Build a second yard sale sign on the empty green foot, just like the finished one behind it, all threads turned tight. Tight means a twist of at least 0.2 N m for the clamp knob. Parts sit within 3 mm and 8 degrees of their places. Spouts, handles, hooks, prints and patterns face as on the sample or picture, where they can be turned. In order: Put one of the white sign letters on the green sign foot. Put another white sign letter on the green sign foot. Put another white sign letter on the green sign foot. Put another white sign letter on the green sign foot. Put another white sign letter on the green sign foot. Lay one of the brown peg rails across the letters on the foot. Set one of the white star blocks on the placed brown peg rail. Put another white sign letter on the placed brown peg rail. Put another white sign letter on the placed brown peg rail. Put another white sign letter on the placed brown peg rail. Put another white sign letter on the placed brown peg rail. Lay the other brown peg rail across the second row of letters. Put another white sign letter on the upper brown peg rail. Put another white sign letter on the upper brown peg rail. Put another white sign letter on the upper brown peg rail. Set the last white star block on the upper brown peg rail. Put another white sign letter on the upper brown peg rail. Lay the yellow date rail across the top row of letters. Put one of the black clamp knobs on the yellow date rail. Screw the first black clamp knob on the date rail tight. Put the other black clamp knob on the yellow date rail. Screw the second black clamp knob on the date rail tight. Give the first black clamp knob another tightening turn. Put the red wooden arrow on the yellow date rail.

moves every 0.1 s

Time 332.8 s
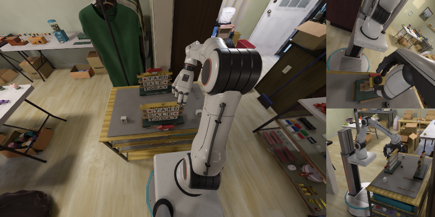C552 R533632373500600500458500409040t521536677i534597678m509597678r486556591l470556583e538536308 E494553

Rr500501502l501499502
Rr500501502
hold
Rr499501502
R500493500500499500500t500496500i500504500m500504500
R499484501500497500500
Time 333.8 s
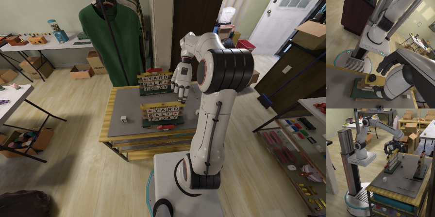C552 R531623377499600500479500402048t521532677i534601678m509601678r486557594l470555585e535537310 E494553

R490498512500481500500
R488500511500481500500
R488501510499481500500
R488502509499482500500
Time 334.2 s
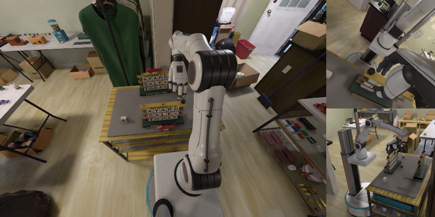C552 R526624382499600499508499400048t521532677i534601678m509601678r486557594l470555585e531540315 E494553

R487503509500482500500
R485504509500481500500
R484505508500482500500
R484505509500482500500
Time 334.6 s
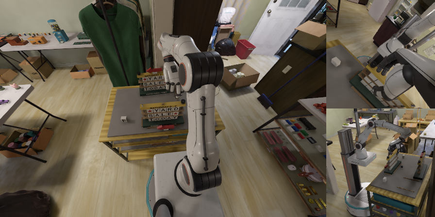C552 R520626386499600498533498405048t521532677i534601678m509601678r486557594l470555585e525543319 E494553

R484506509500481500500
R484508509500481501500
R483509510501482501500
R484509510501482501500
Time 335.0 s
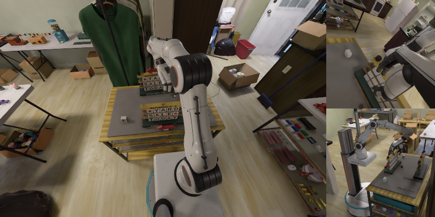C552 R512629391499600497558498419048t521532677i534601678m509601678r486557594l470555585e519545321 E494553

R484511509500482500500
R484512510500481500500
R484514510501481501500
R484515510501482501500
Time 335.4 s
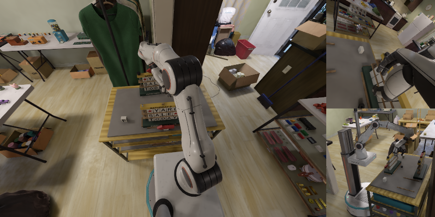C552 R505635395500600496579497439048t521532677i534601678m509601678r486557594l470555585e514548322 E494553

R484516509501482501500
R485518509501481501500
R485519506501481501500
R485520505501482501500
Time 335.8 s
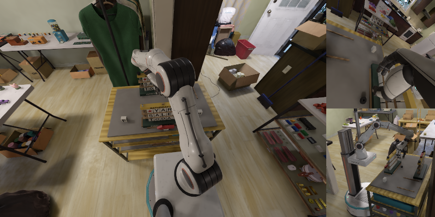C552 R498643400501600496593498464048t521532677i534601678m509601678r486557594l470555585e509549322 E494553

R485521502501482501500
R486523499501482501500
R486525496502481502500
R486526493502481502500
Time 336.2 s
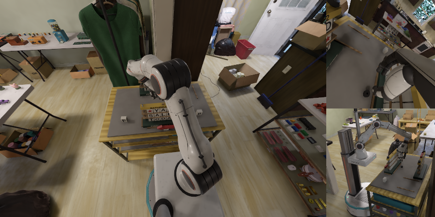C552 R491654400501600497600499491048t521532677i534601678m509601678r486557594l470555585e505549319 E494553

R486528489502482501500
R487530487502483501500
R490527488502486501500
R494523491502491501500
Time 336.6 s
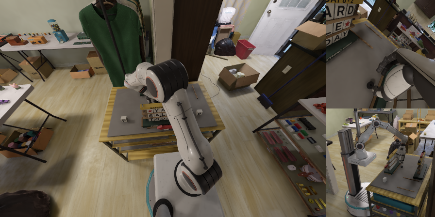C552 R485667396501600499599499517048t521532677i534601678m509601678r486557594l470555585e503548316 E494553

R498514494501495501500
R501505497
hold
hold
hold
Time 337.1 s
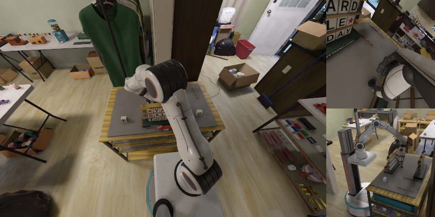C552 R484671395500600500598500521048t521532677i534601678m509601678r486557594l470555585e502548315 E494553

hold
R502499499
hold
R502498499
hold
R502499499
hold
